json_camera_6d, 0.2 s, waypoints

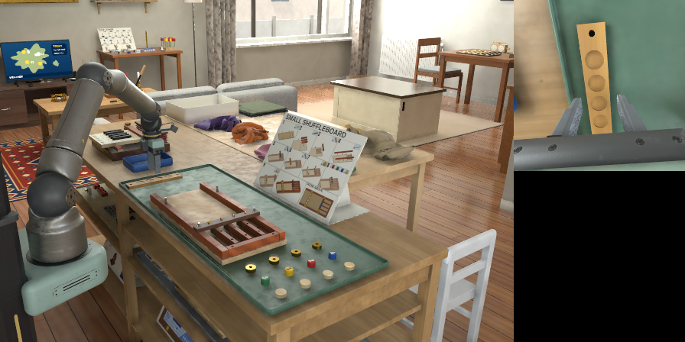R -387 -11 1890, 0 94 33, 56 28 -78, 49. Base. Camera 693, 0 -94 -34
{"arm": {"position": [-0.387, -0.011, 1.890], "rotation": [0.828, -0.187, 0.529, 0.561, 0.277, -0.780], "gripper": 0.049}, "base": [0.000, 0.000, 0.000]}

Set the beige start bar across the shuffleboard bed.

{"arm": {"position": [-0.387, -0.008, 1.893], "rotation": [0.827, -0.189, 0.530, 0.562, 0.280, -0.778], "gripper": 0.049}, "base": [0.000, 0.000, 0.000]}
